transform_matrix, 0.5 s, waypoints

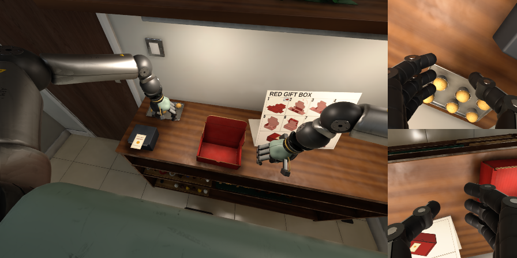R 426 -241 133, 9 13 -99, 1 99 14, 31, tips 0 -25 145, 23 24 147, 0 24 147, -23 24 147. L 583 249 116, 14 -9 -99, -36 92 -13, 42, tips 0 31 145, 23 -29 147, 0 -29 147, -23 -29 146. Base. Head 11 55. Camera 127 14 708, 56 11 -82, 19 -98 0
right matrix: -0.996 0.009 0.087 0.426 0.020 0.991 0.134 -0.241 -0.085 0.135 -0.987 0.133; gripper: 0.031; thumb: 0.000 -0.025 0.145; index: 0.023 0.024 0.147; middle: 0.000 0.024 0.147; ring: -0.023 0.024 0.147
left matrix: -0.923 -0.358 0.139 0.583 -0.371 0.924 -0.088 0.249 -0.097 -0.133 -0.986 0.116; gripper: 0.042; thumb: 0.000 0.031 0.145; index: 0.023 -0.029 0.147; middle: 0.000 -0.029 0.147; ring: -0.023 -0.029 0.146
base: 0.000 0.000 0.000
head: 0.191 0.959

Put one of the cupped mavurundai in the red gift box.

right matrix: -0.996 0.009 0.087 0.426 0.021 0.991 0.134 -0.241 -0.085 0.135 -0.987 0.133; gripper: 0.032; index: 0.023 0.024 0.146
left matrix: -0.721 -0.668 0.186 0.757 -0.682 0.732 -0.013 0.312 -0.127 -0.136 -0.982 0.078
head: 0.189 0.957
